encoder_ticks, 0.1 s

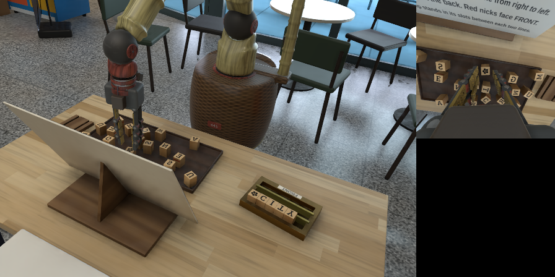R joints 9 19 33 80 0 48 -21, 636 -96 81, 0 0 -100, 20 -98 0, 37. Torso joints 177. Base. Camera 1265 405 668, -75 -30 -59, -42 90 7
2152,2262,2422,2960,2051,2596,1810,37,177,0,0,2048

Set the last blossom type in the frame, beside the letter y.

2151,2263,2422,2960,2050,2595,1812,37,177,0,0,2048
